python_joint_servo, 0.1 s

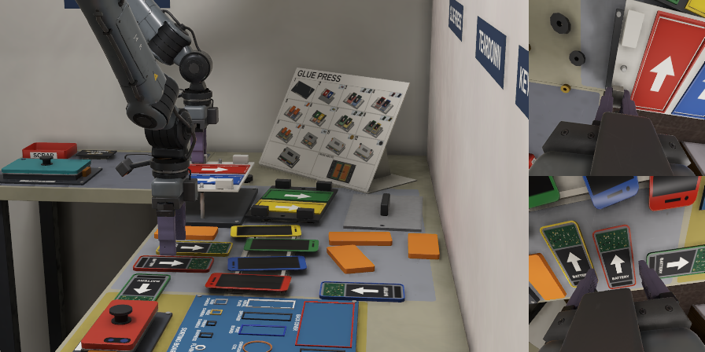R joints -24 58 -60 105 -2 -44 75, 34 -302 47, 0 0 -100, 1 -100 0, 76. L joints -63 4 -18 113 21 -48 -5, -7 170 92, 0 -1 -100, -1 -100 1, 18. Torso joints 765. Base. Camera 380 -1779 556, -12 96 -25, 99 12 -1
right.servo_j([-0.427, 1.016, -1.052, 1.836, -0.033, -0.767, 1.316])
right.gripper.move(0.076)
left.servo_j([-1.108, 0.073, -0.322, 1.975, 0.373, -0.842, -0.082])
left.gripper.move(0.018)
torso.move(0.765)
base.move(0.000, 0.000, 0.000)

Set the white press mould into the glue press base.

left.servo_j([-1.071, 0.064, -0.294, 1.903, 0.302, -0.809, -0.035])
left.gripper.move(0.001)
